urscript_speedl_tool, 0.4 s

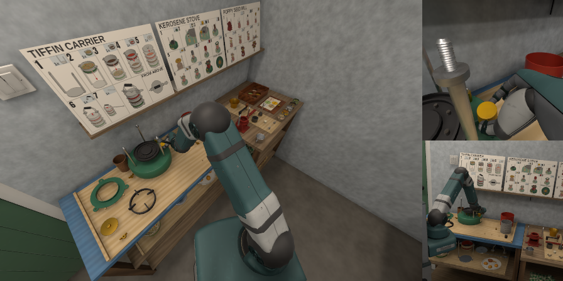R -271 670 564, -68 73 6, 8 0 100, 18, tips 12 23 124, 15 68 125, 7 45 63. Base. Camera 773, 0 75 66, 100 0 0

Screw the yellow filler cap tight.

speedl(in_tool([0.000, 0.000, 0.000, 0.00, 0.00, 0.00]), a=5)
rq_move(171)
set_thumb([0.003, -0.029, 0.001])
set_index([-0.001, 0.030, 0.002])
set_middle([0.000, -0.003, 0.015])
set_base([0.000, 0.000, 0.000])
